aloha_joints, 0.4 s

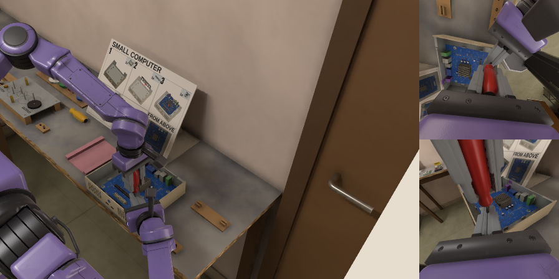R joints 14 73 129 125 136 16 -95, 415 -110 89, 40 86 -31, 91 -42 0, 5. L joints 111 -3 69 87 89 84 -31, 415 -111 154, 1 0 -100, -100 0 -1, 27. Torso joints 754. Base. Camera -56 -701 974, 60 45 -66, 65 -75 8
[1.942, -0.060, 1.204, 1.518, 1.551, 1.460, -0.546, 0.29, 0.251, 1.278, 2.246, 2.187, 2.382, 0.280, -1.660, 0.05, 0.754, 0.000, 0.000, 0.000]

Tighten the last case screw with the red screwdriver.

[1.932, -0.052, 1.207, 1.521, 1.556, 1.458, -1.648, 0.13, 0.248, 1.281, 2.247, 2.189, 2.385, 0.282, -1.661, 0.06, 0.754, 0.000, 0.000, 0.000]
